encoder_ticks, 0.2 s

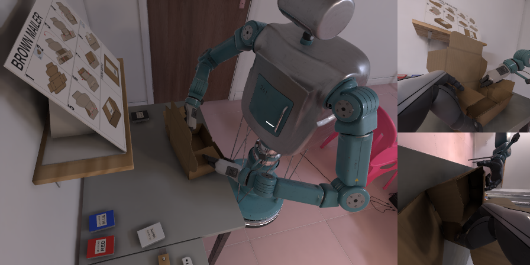R joints 24 45 -42 124 28 -50 -42, 468 -149 52, 69 -13 -72, 11 99 -7, 0, tips 19 38 124, 17 50 124, 7 45 63. L joints 8 36 -31 113 87 -29 -6, 394 44 70, -10 -84 -54, -89 31 -32, 55, tips 15 2 124, 16 -93 126, 6 -43 74. Torso joints 279. Base. Camera 776 473 822, -38 -56 -73, -87 48 9
2318,2559,1565,3463,2366,1485,1568,0,19,38,124,17,50,124,7,45,63,2142,2454,1700,3330,3037,1718,1978,55,15,2,124,16,-93,126,6,-43,74,279,0,0,2048

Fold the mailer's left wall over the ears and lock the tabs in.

2317,2558,1563,3456,2368,1489,1566,0,24,66,111,22,27,111,7,45,63,2172,2450,1685,3332,2916,1706,2106,49,15,-3,124,15,-89,126,6,-43,74,279,0,0,2048
